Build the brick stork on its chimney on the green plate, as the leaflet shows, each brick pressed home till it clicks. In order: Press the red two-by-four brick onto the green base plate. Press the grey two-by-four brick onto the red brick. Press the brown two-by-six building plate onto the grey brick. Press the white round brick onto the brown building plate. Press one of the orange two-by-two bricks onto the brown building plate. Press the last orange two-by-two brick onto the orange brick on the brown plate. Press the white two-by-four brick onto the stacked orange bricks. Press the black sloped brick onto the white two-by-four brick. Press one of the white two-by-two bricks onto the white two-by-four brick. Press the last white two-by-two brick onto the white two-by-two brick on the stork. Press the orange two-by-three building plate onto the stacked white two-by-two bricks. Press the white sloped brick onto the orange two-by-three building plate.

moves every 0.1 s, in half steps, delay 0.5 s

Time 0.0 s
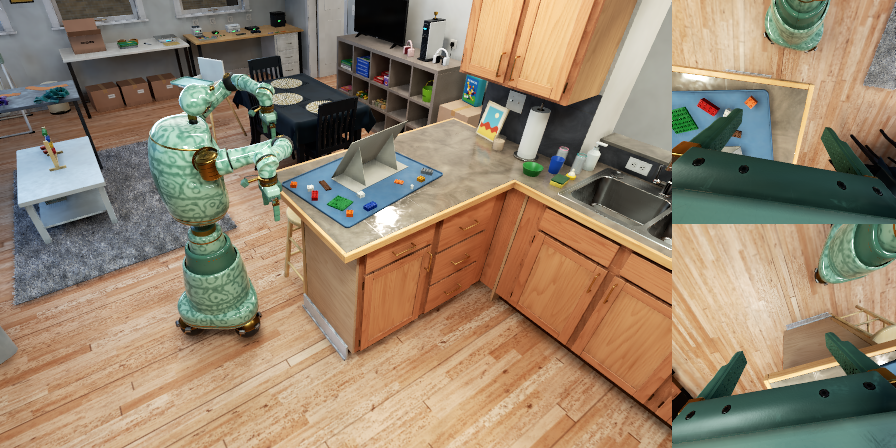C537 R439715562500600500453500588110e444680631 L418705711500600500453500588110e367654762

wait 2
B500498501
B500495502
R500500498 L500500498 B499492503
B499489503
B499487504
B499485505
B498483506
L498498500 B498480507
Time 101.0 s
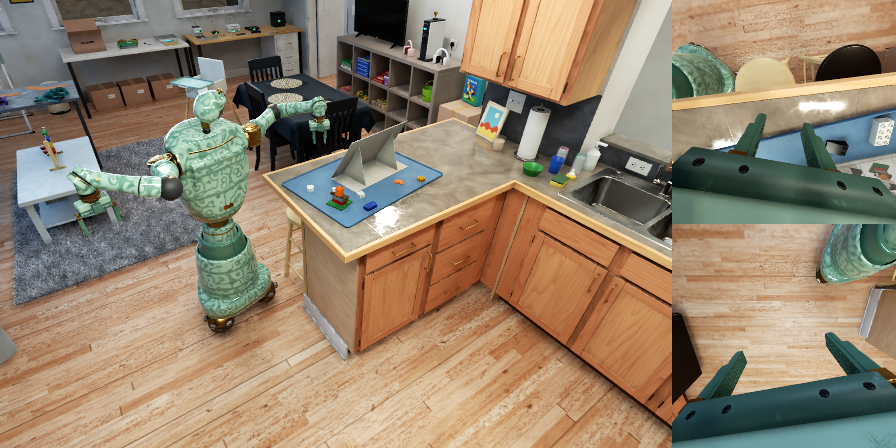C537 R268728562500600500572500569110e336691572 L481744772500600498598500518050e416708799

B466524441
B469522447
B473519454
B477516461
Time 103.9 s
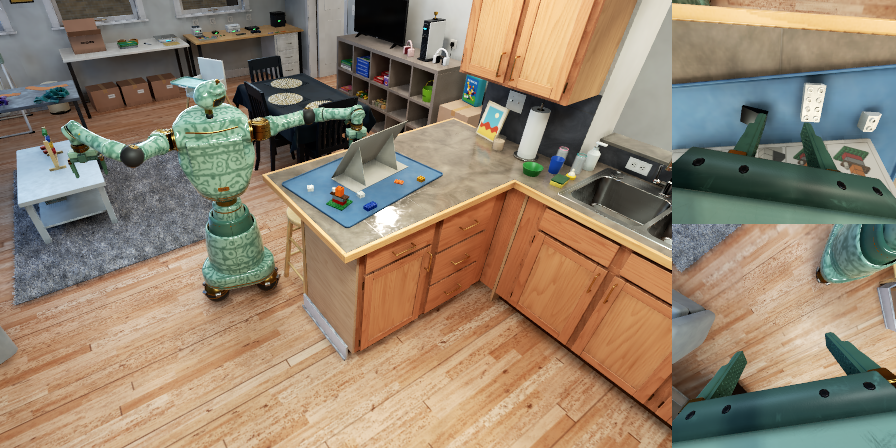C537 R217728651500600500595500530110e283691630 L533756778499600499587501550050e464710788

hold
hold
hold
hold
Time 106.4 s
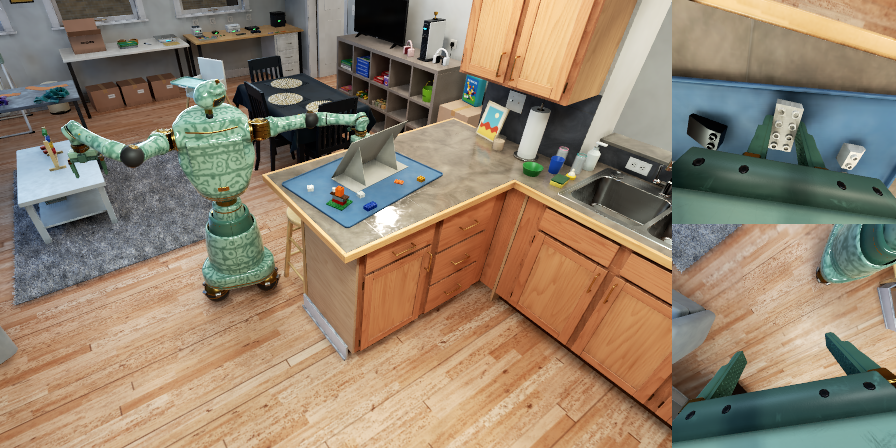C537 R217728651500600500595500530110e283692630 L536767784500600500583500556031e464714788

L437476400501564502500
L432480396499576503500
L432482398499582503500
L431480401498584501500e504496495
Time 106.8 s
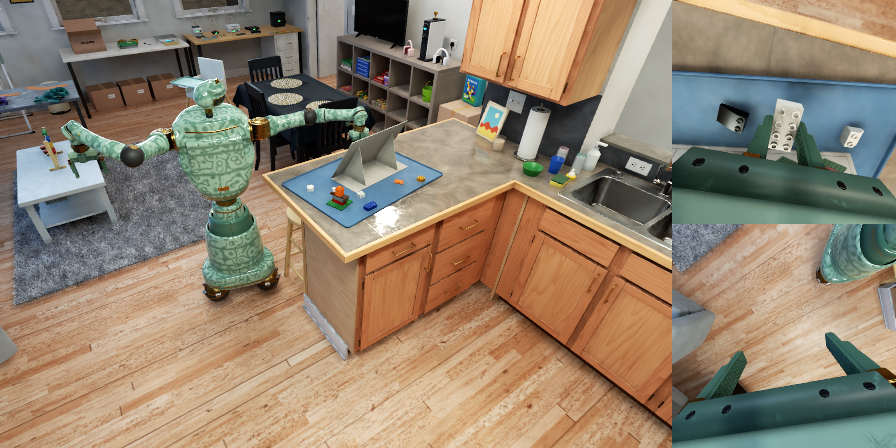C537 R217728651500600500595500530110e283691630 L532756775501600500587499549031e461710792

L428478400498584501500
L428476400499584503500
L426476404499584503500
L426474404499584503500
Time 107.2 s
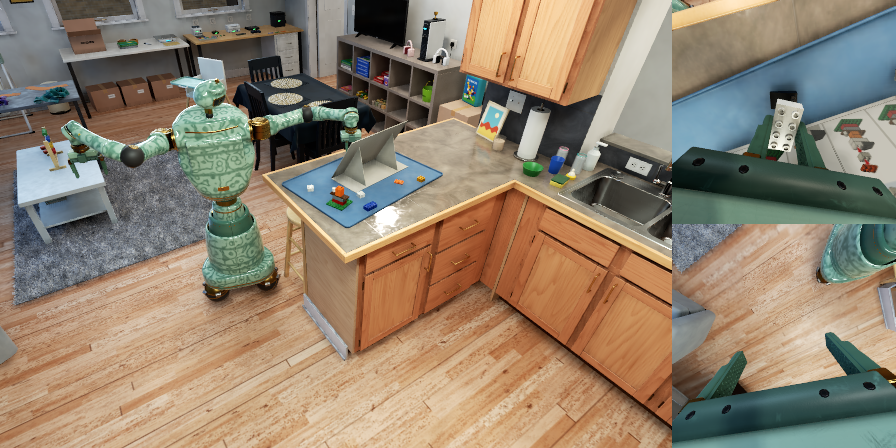C537 R217728651500600500595500530110e283691630 L518751753501600500600499499031e459707794

L426472404498584501500e531494456
L429474402498584501500e536498444
L441474398500584500500e542496425
L455476390501584502500e546500405
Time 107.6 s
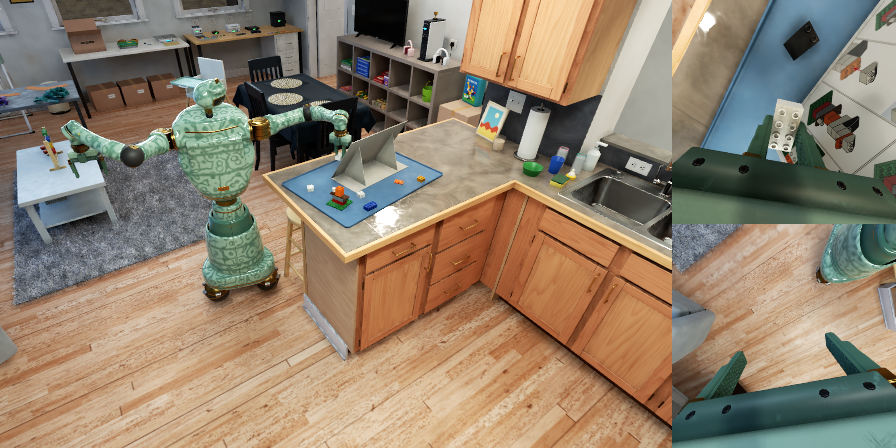C537 R217728651500600500595500530110e283691630 L503746732501600500581500441031e462705790

L476480383499582503500e545512389
L497484381498582501500
L519486383497580499500
L536490385497576499500e516510378
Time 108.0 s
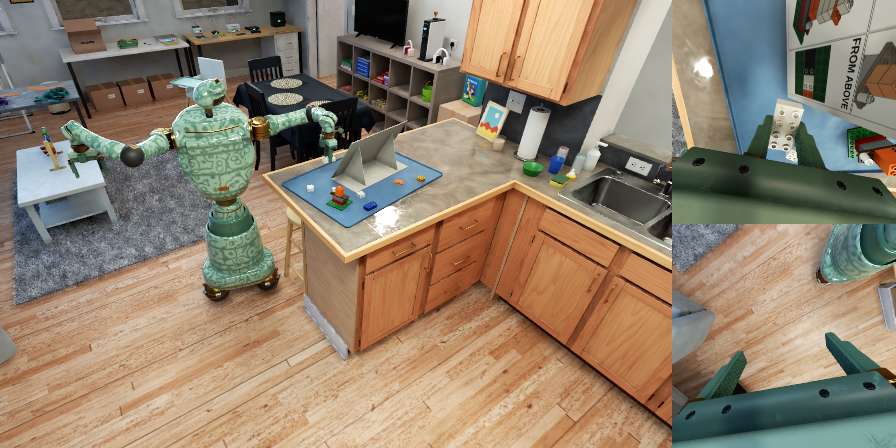C537 R217728651500600500595500530110e283692630 L489740711501600500531500405031e470703778

L549494388499560498500e505488382
L553498392498540496500e495468394
L551504405498520496500e487470405
L546510421e483480418
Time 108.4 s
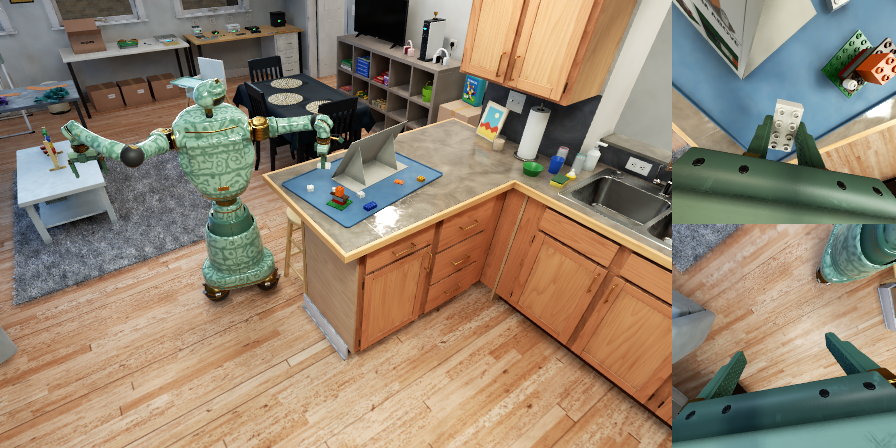C537 R217728651500600500595500530110e283691630 L488736683499600500465500406031e478707753

L531520452e488498448
L517526477
L509518495497500499500
hold
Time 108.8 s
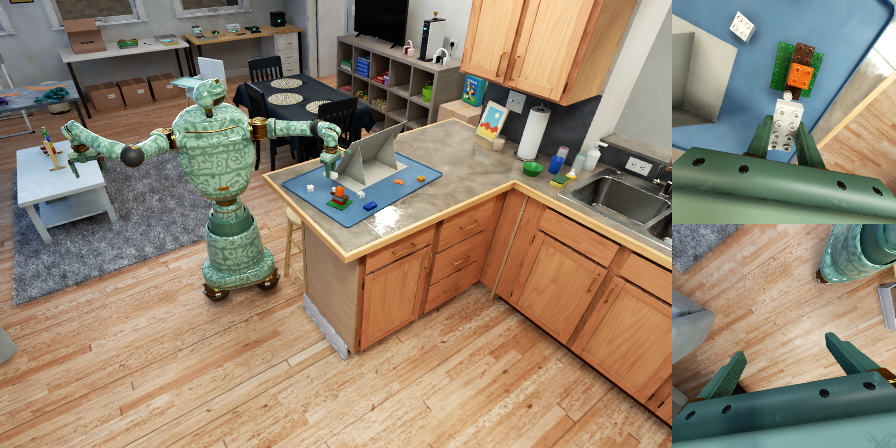C537 R217728651500600500595500530110e283691630 L498737663499600501442500419031e477703729

hold
hold
hold
hold
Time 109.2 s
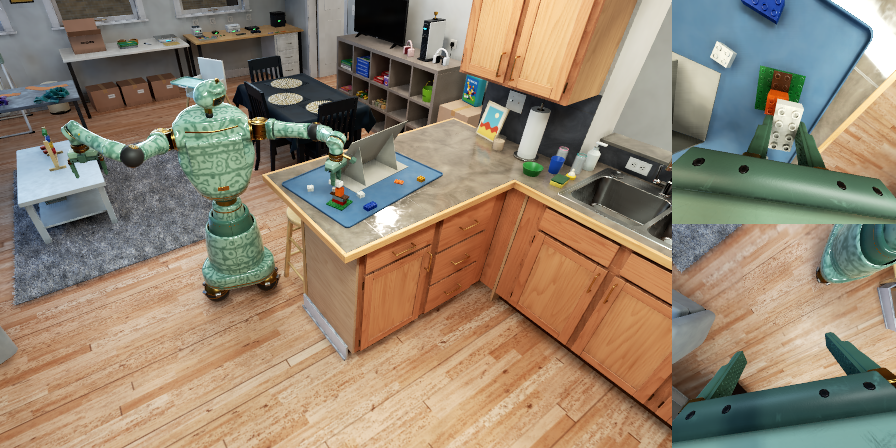C537 R217728651500600500595500530110e283691630 L502741656500600500441500419031e476703721

hold
L508504502
L516510505502498499500
L520514507
L517512507
L509510504
L504508503
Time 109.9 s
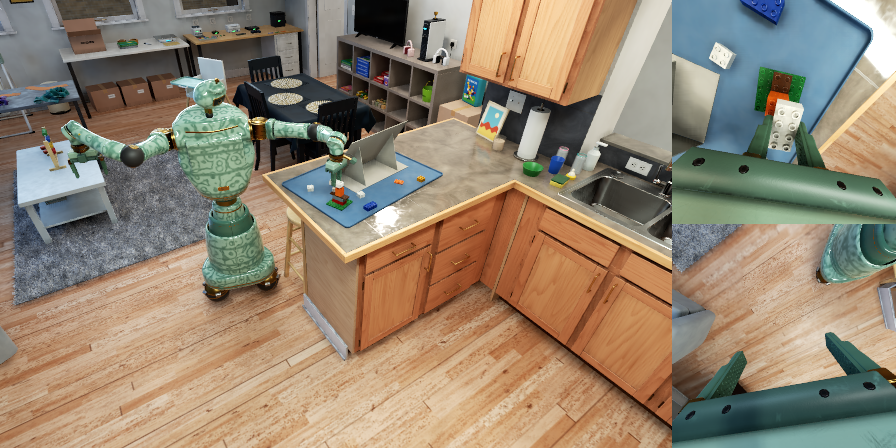C537 R217728651500600500595500530110e283691630 L503742656500600500441500419031e476703721

L498506501
hold
L500500500
L502500499
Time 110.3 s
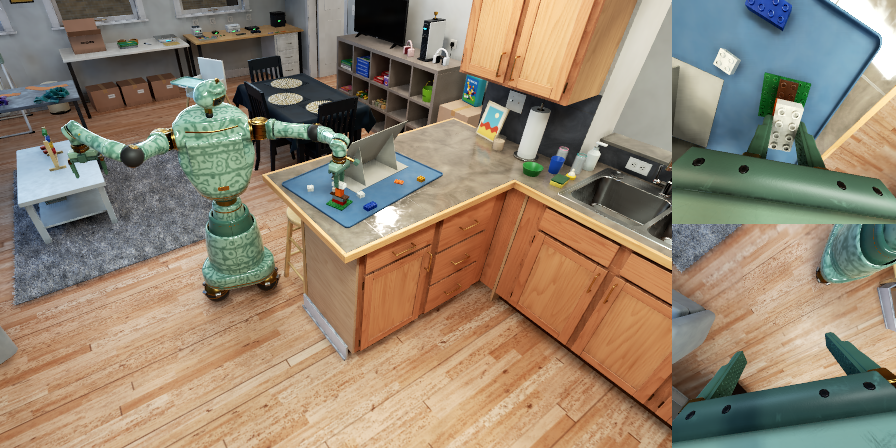C537 R217728651500600500595500530110e283691630 L506744657500600501442500418031e476704721

L501500502
L500500504
L498500501
L499500498
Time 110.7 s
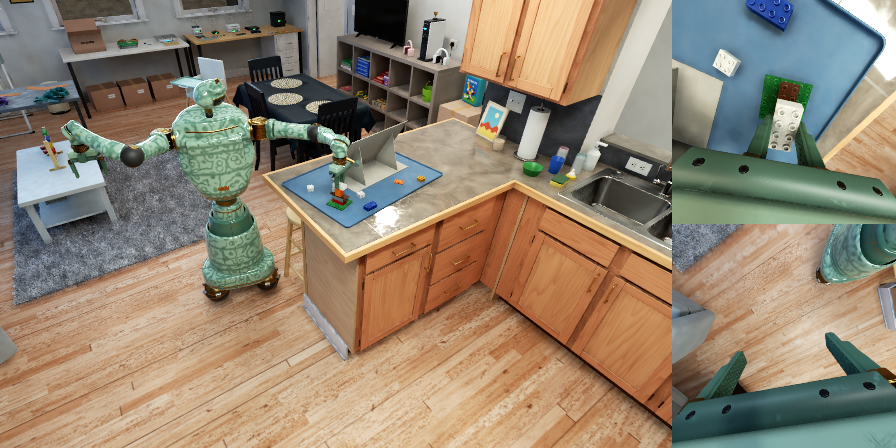C537 R217728651500600500595500530110e283691630 L506745657500600501442501418031e476705721

L502502499
L504502503
L500502504
L497502504
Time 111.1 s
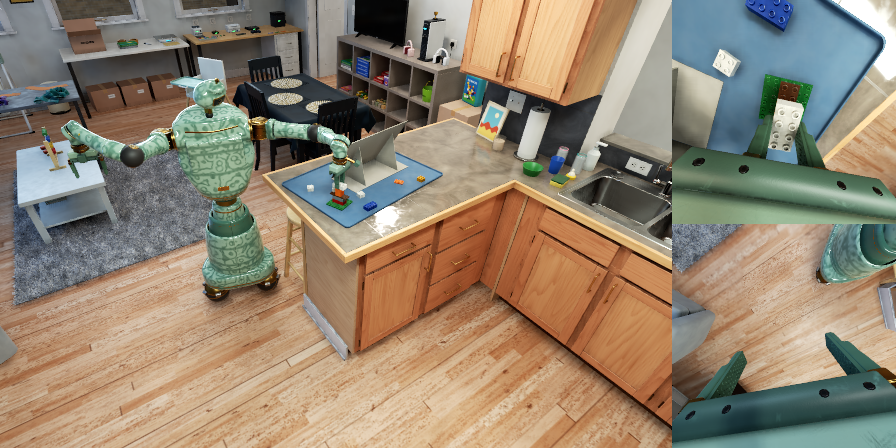C537 R217728651500600500595500530110e283691630 L506745657500600500442500418031e476705721

hold
L500504500
L500512500
L500518500
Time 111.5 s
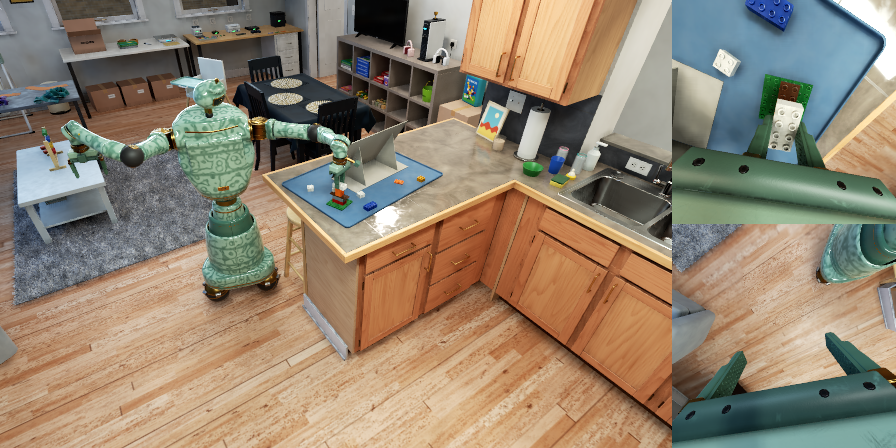C537 R217728651500600500595500530110e283691630 L506745657500600500442500419031e476705721

L501520502
L501518502
L501520502
L501518502
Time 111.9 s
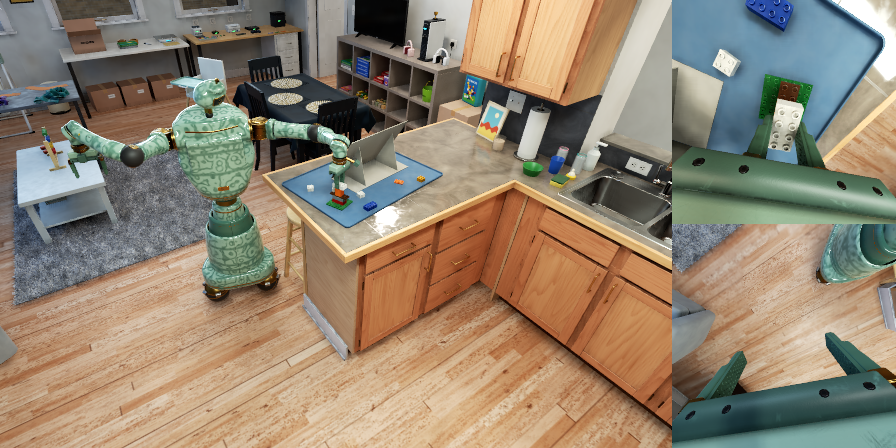C537 R217728651500600500595500530110e283691630 L506745657500600500442500418031e476705721

L501512502
L501504502
L501502502
hold
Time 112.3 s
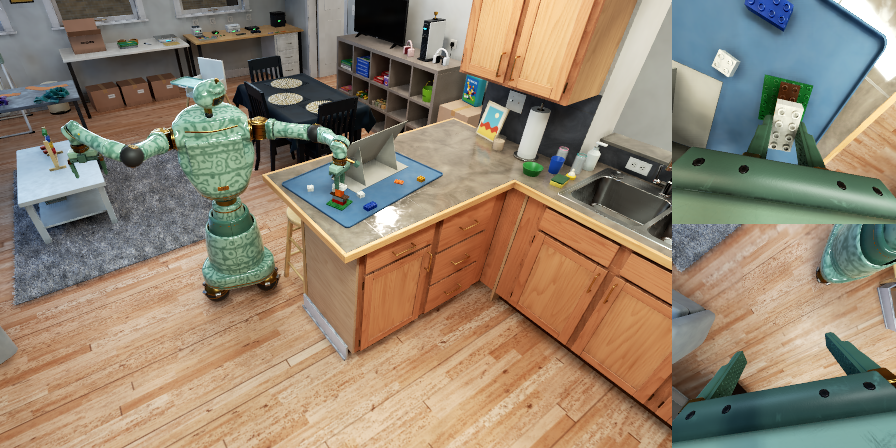C537 R217728651500600500595500530110e283691630 L506746657501600500442501418031e476705721

hold
L500502500500500500519
hold
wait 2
L499488503
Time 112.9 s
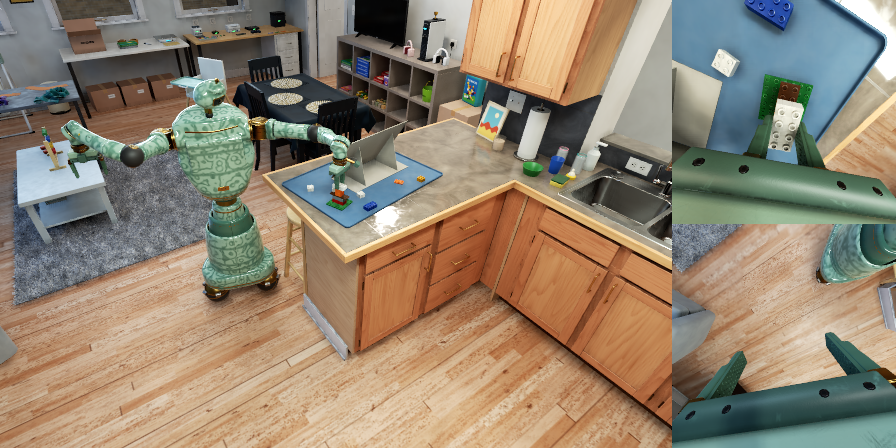C537 R217728651500600500595500530110e283691630 L506746657500600500442500418031e476705721

L499472503
L496456509
L486442521
L474444544500502500500
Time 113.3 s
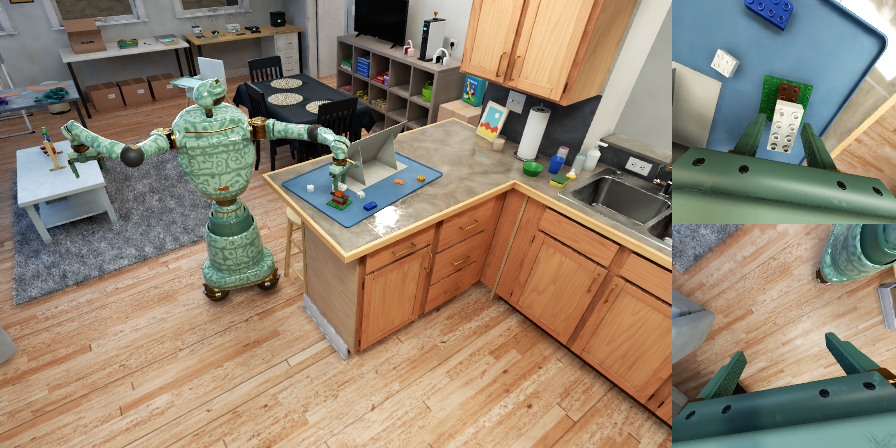C537 R217728651500600500595500530110e283691630 L506746657500600501442500418050e476705721

L454460570500506500500
L443482592501520502500
L440498605501540502500
L448510610501560502500
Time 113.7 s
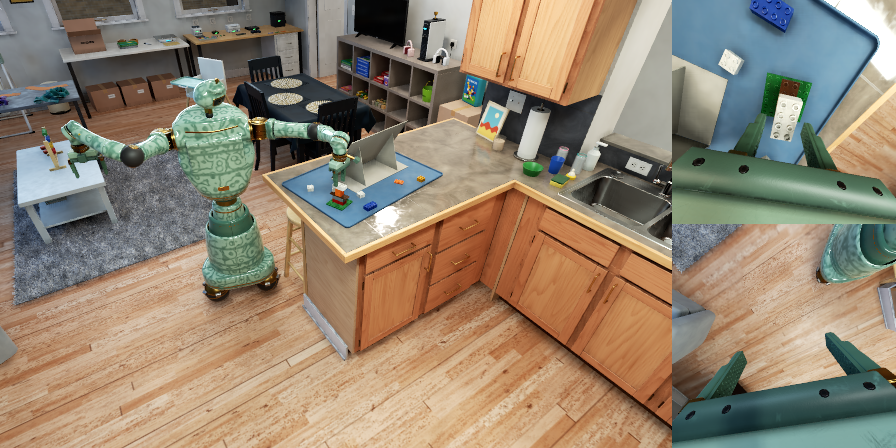C537 R217728651500600500595500530110e283691630 L505738659500600500442500418050e476701723

L464520615503572501500
L482526619503576501500
L498530619501578502500
L515532617501578502500
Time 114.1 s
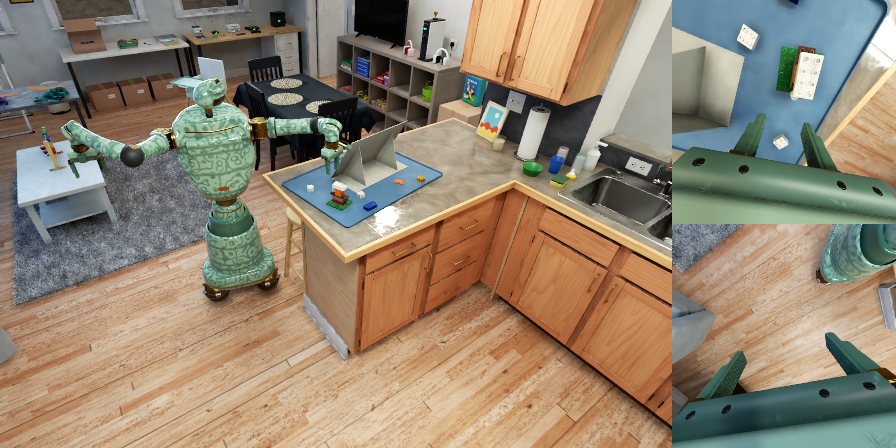C537 R217728651500600500595500530110e283691630 L494733677501600500430500428050e479702743

L529534614501578502500
L537534612501578502500
L543534609500578500500
L550534605500578500500
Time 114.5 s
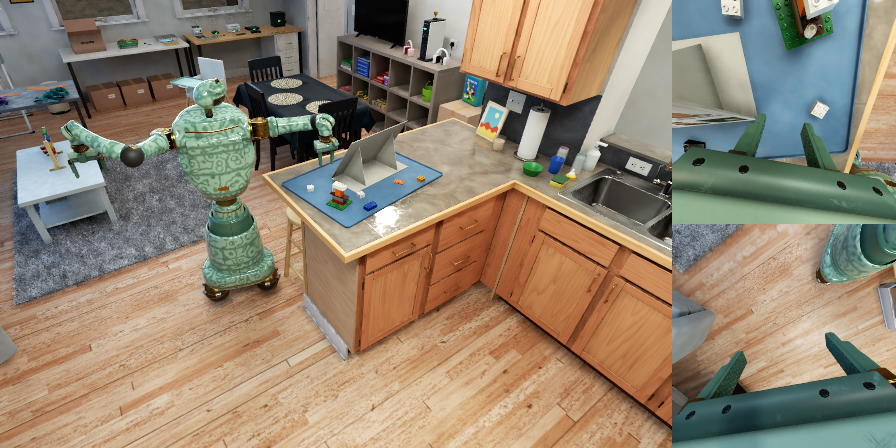C537 R217728651500600500595500530110e283691630 L489738701501600500403501475050e475708768

L556534604502576499500
L560532599502576499500e468488538
L566532596500578500500e478492523
L566530589500570500500e490490510
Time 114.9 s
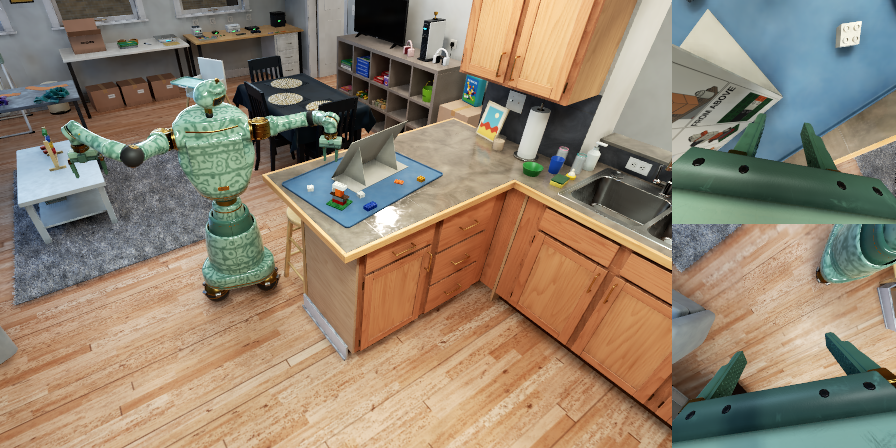C537 R217728651500600500595500530110e283691630 L497745725500600499405500533050e465709787

L564526581501554497500e496490505
L553522565501534497500e502494499
L538518545502516499500e504500495
L523510526
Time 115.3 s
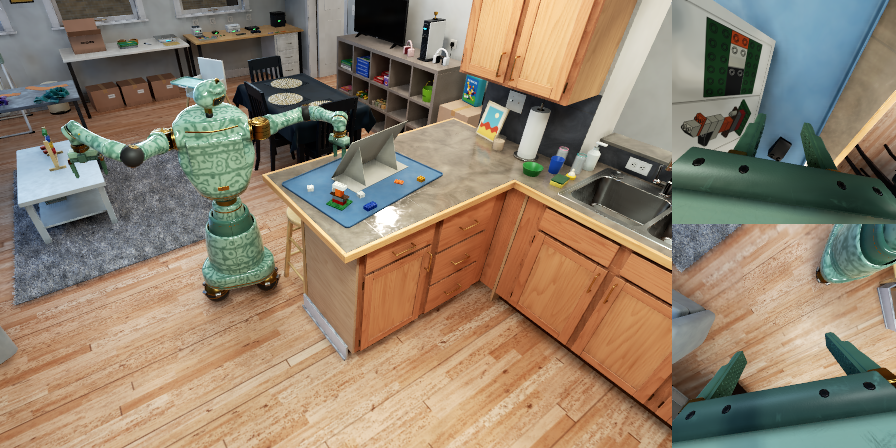C537 R217728651500600500595500530110e283691630 L509753747499600499438500579050e457706796

L510504510
L503500501
hold
hold
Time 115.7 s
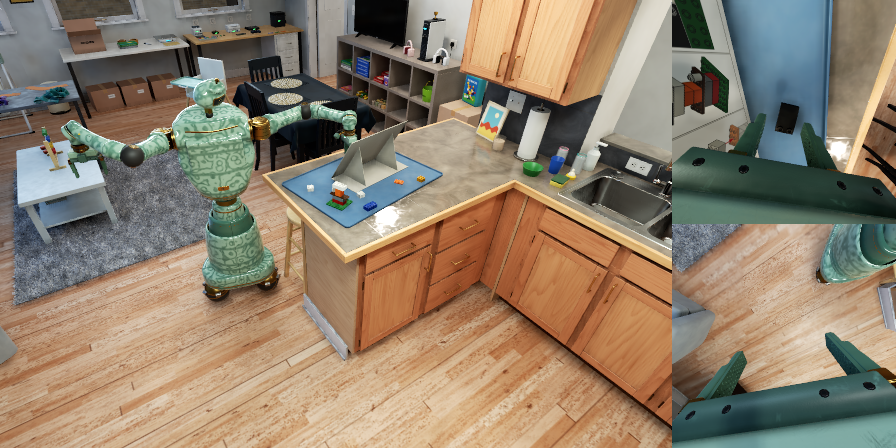C537 R217728651500600500595500530110e283691630 L521758762500600500462500593050e458705796

hold
hold
hold
L501512502
L503524501
